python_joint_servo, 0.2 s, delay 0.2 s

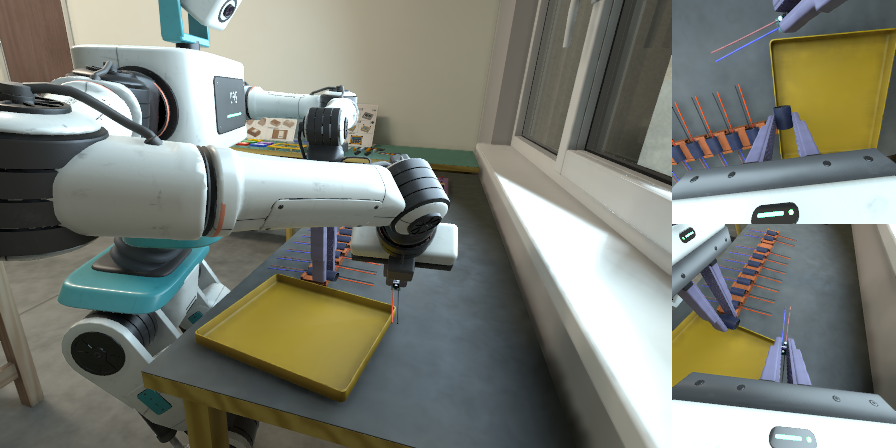R joints 80 72 -89 104 -56 56 -63, 456 -211 96, 12 69 -72, 99 -17 0, 10. L joints 89 -10 -93 88 -92 87 76, 334 -132 64, 1 0 -100, -37 -93 0, 30. Torso joints 281. Base. Camera 349 -743 378, 1 94 -34, 100 1 3
right.servo_j([1.392, 1.253, -1.558, 1.809, -0.986, 0.977, -1.095])
right.gripper.move(0.010)
left.servo_j([1.550, -0.169, -1.624, 1.537, -1.601, 1.517, 1.330])
left.gripper.move(0.030)
torso.move(0.281)
base.move(0.000, 0.000, 0.000)

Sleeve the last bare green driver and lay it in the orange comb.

right.servo_j([1.392, 1.250, -1.563, 1.867, -1.022, 0.941, -1.034])
right.gripper.move(0.007)
left.servo_j([1.566, 0.213, -1.633, 1.830, -1.623, 1.470, 0.602])
left.gripper.move(0.027)
